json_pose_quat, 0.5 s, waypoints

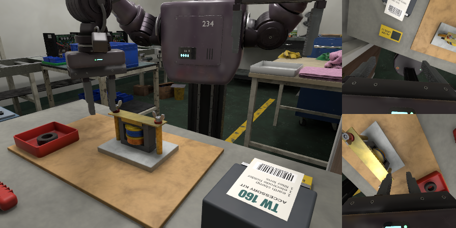R 519 -120 120, -1 0 -100, 75 -66 0, 34. L 452 212 250, 0 0 -100, 0 -100 0, 110. Base. Camera 916 186 288, -88 -32 -36, -34 94 -1
{"right": {"position": [0.519, -0.120, 0.120], "rotation": [0.000, -0.910, -0.414, 0.003], "gripper": 0.034}, "left": {"position": [0.452, 0.212, 0.250], "rotation": [0.001, 1.000, 0.000, -0.002], "gripper": 0.110}, "base": [0.000, 0.000, 0.000]}

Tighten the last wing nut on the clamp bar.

{"right": {"position": [0.485, -0.133, 0.120], "rotation": [0.002, -0.860, -0.510, 0.000]}, "left": {"position": [0.451, 0.210, 0.251], "rotation": [0.000, 1.000, 0.000, -0.001]}}
